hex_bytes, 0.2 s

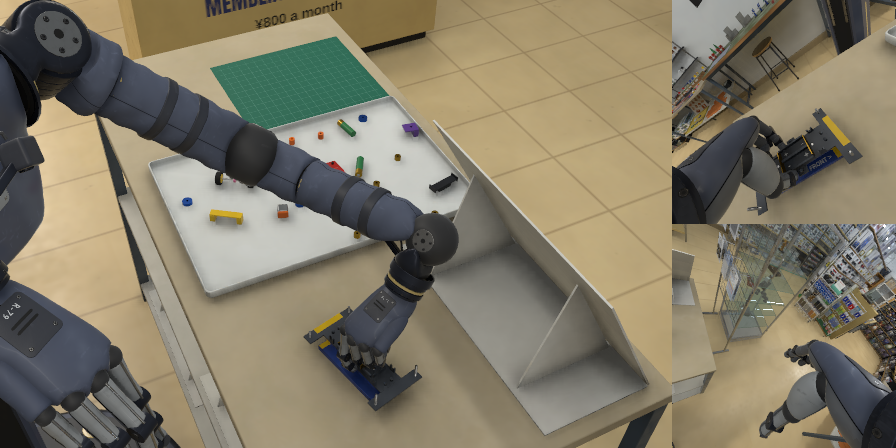R -192 542 342, 0 100 0, 91 0 -43, 96, tips 15 -12 123, 21 106 124, 4 106 125, -13 107 122, -28 104 102. L 44 974 710, 1 100 -1, 78 0 63, 20, tips 15 -23 124, 14 -70 124, 6 -45 63, -10 -43 56, -22 -42 51. Base. Camera 1010, 0 70 71, 100 0 0

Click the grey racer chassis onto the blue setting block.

8008008008008008000008008008008008008008008008008008008008008008007FE802837800800800F19800800800800800800800800800800800800800800800800800800
